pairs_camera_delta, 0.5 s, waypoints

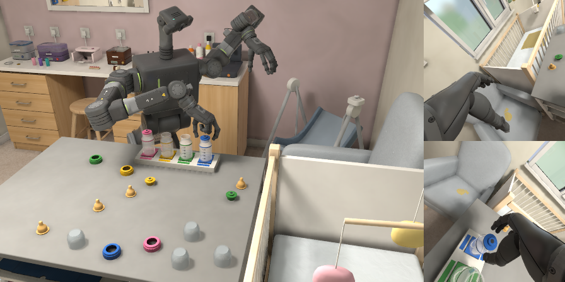R -24 -22 1532, 2 88 47, 97 9 -22, 57, tips 16 9 125, 24 81 126, 7 81 126, -10 41 64, -21 39 58. L 201 -298 1605, 12 93 35, -61 -21 77, 96, tips 15 12 123, 21 -106 124, 4 -106 125, -13 -107 122, -28 -104 102. Base. Camera 848, -2 -88 -47

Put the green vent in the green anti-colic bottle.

R: position x=+18 y=+3 z=-51 rotation rx=+0.0 ry=+1.5 rz=+0.9 grip=+9 thumb thumb_x=+0 thumb_y=-3 thumb_z=-1 index index_x=+0 index_y=+6 index_z=+0 middle middle_x=-1 middle_y=+6 middle_z=-1 ring ring_x=+0 ring_y=-1 ring_z=+2 little little_x=+0 little_y=+0 little_z=+1 | L: position x=+0 y=+0 z=+0 | base forward=+0 left=+0 turn_left=+0.0
